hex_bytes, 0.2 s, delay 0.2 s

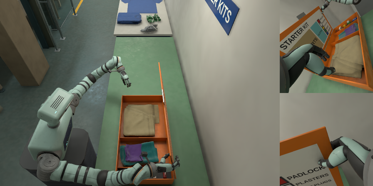R 166 861 349, 52 37 77, 86 -17 -49, 27, tips 12 19 105, 18 58 106, 4 59 105. L -102 996 984, 16 97 -20, -62 26 74, 32, tips 13 -17 104, 18 -62 105, 3 -62 105. Base. Camera 1238, 0 74 67, 100 0 0

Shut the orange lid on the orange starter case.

82F7B57B37FB7A17CBAFE800800800800800800800800800800800800800800800996800800800800800800800800800800800800
